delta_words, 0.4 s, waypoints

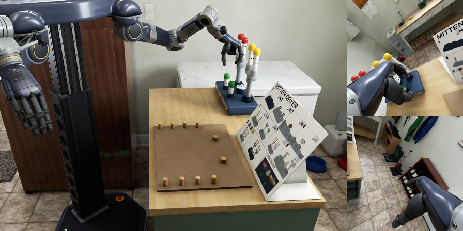R -342 386 683, 0 100 0, 69 0 -72, 96, tips 15 -12 123, 21 106 124, 4 106 125, -13 107 122, -28 104 102. L 264 462 1351, 1 100 0, -97 1 -25, 45, tips 15 -16 125, 24 -77 126, 6 -77 125, -10 -40 66, -21 -39 59. Base. Camera 756, 0 48 88, 100 -1 0

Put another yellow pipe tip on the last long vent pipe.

R tipaway 0 L left 20 down 27 near 11 tipleft 1 open 1t500501500i500500500m500500500r500500500l500500500 B500500500
